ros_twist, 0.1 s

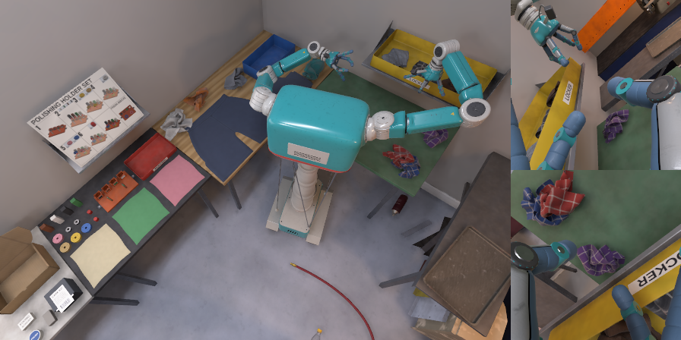R 356 -425 1271, -1 0 -100, 94 -35 0, 46, tips 0 -30 123, 94 0 110, 0 30 123, -92 0 112. L 387 -67 1273, -37 -93 -1, -93 37 0, 31, tips 0 22 122, 94 0 110, 0 -22 122, -93 0 112. Base. Camera -792 -85 2350, 40 22 -89, 35 -93 -8

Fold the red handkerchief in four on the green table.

right_twist: {linear: {x: -0.110, y: -0.065, z: -0.105}, angular: {x: 0.00, y: 0.00, z: 0.00}}
right_gripper: {position: 0.046}
right_thumb: {thumb_x: 0.000, thumb_y: 0.000, thumb_z: 0.000}
right_index: {index_x: 0.000, index_y: 0.000, index_z: 0.000}
right_middle: {middle_x: 0.000, middle_y: 0.000, middle_z: 0.000}
right_ring: {ring_x: 0.000, ring_y: 0.000, ring_z: 0.000}
left_twist: {linear: {x: -0.017, y: 0.103, z: -0.123}, angular: {x: 0.01, y: -0.03, z: 0.20}}
left_gripper: {position: 0.036}
left_thumb: {thumb_x: 0.000, thumb_y: 0.000, thumb_z: 0.000}
left_index: {index_x: -0.011, index_y: 0.000, index_z: 0.011}
left_middle: {middle_x: 0.000, middle_y: 0.000, middle_z: 0.000}
left_ring: {ring_x: 0.000, ring_y: 0.000, ring_z: 0.000}
cmd_vel: {linear: {x: 0.000, y: 0.000}, angular: {z: 0.00}}
